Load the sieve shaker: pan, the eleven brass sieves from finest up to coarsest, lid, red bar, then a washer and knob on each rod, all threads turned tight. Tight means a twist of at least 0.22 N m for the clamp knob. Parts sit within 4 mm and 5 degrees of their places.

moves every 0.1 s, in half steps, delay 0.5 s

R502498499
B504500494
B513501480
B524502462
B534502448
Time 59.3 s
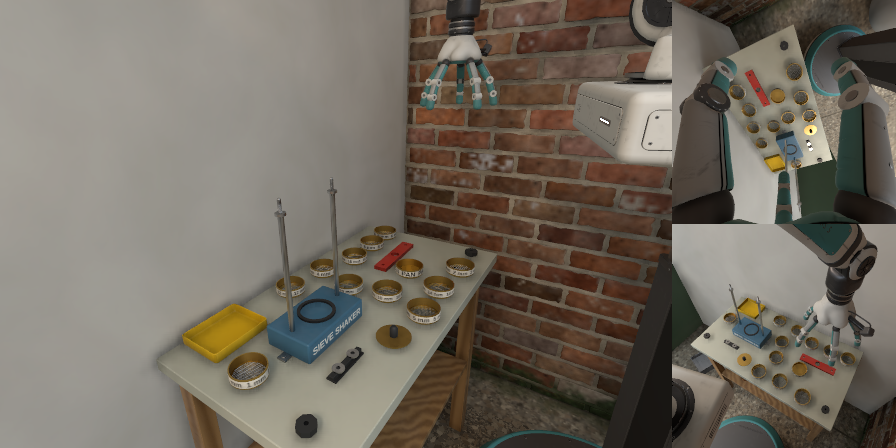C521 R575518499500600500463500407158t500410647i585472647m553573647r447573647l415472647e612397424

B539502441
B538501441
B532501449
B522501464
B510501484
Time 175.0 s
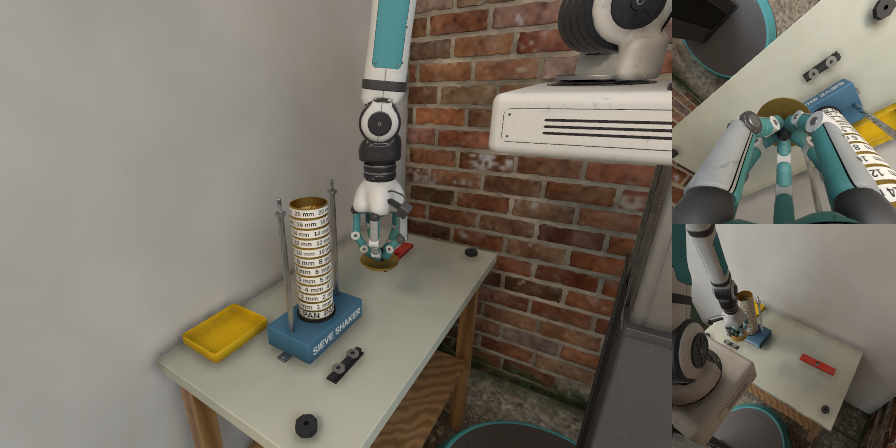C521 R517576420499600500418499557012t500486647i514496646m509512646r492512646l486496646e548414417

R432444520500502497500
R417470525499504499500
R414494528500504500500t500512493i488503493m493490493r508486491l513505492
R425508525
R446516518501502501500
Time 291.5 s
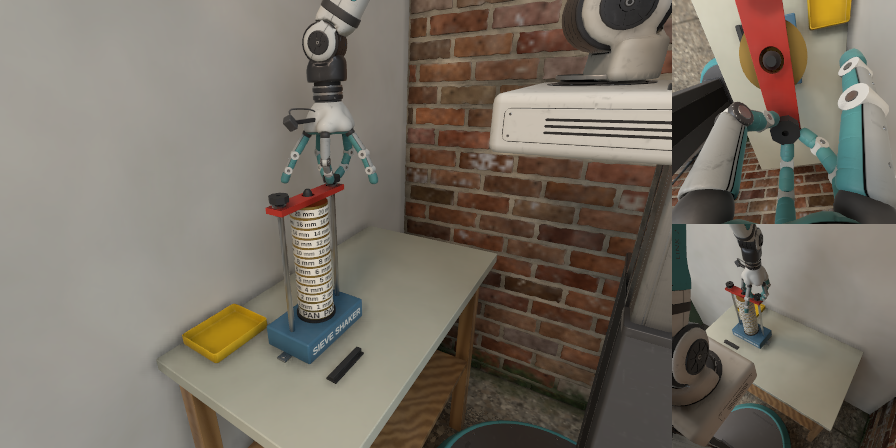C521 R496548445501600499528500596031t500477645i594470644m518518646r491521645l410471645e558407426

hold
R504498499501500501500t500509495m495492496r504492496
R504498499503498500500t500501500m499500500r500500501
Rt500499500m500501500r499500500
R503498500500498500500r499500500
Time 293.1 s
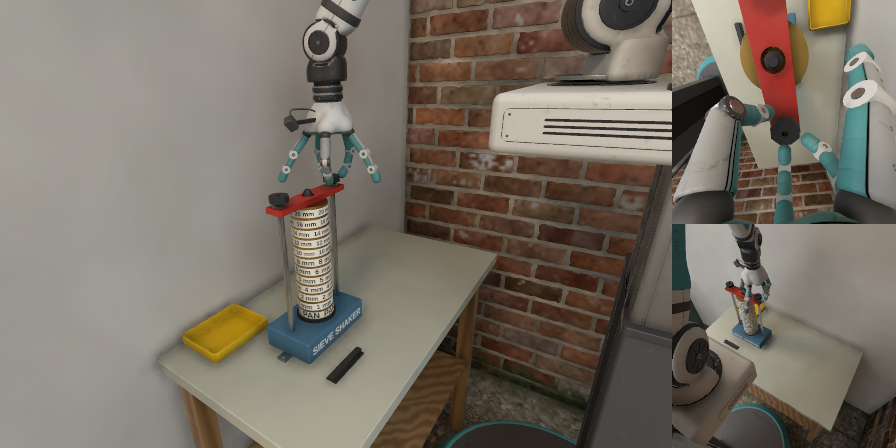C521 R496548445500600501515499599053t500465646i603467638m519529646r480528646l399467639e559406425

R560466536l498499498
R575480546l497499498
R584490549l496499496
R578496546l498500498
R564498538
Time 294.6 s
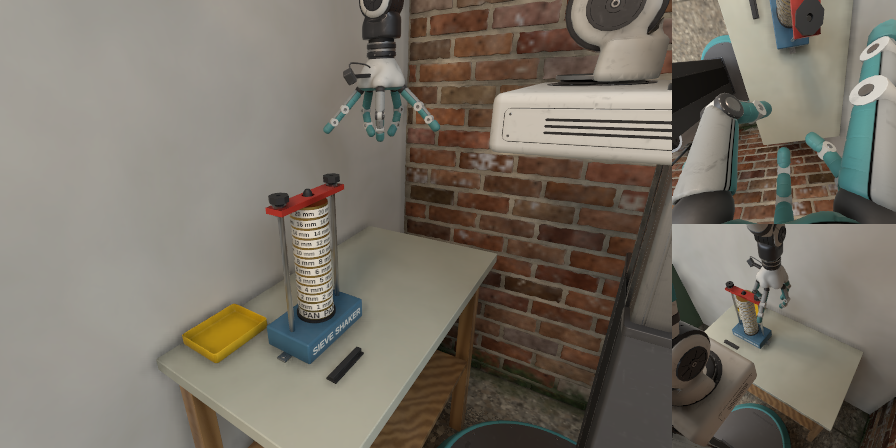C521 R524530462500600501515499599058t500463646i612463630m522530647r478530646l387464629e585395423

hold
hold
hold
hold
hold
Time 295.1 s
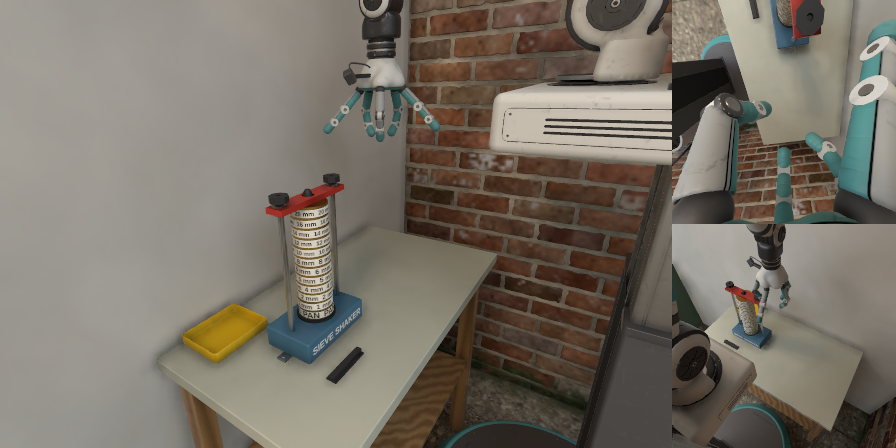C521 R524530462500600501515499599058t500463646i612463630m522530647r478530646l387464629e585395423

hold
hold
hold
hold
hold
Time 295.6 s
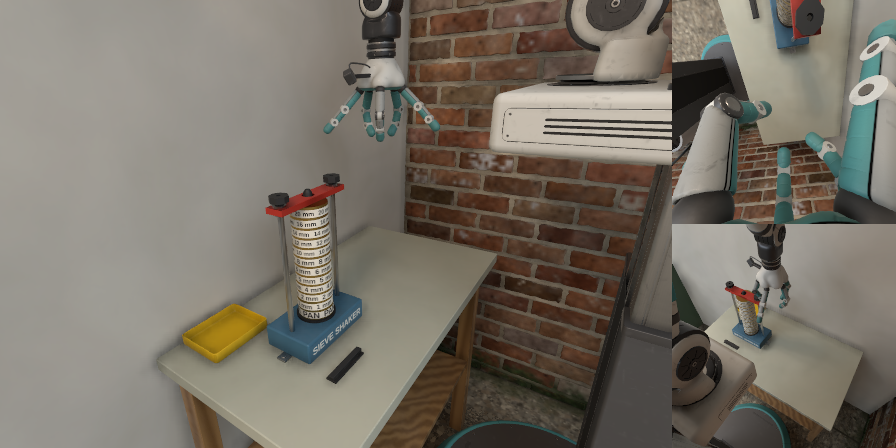C521 R524530462500600501515499599058t500463646i612463630m522530647r478530646l387464629e585395423

done
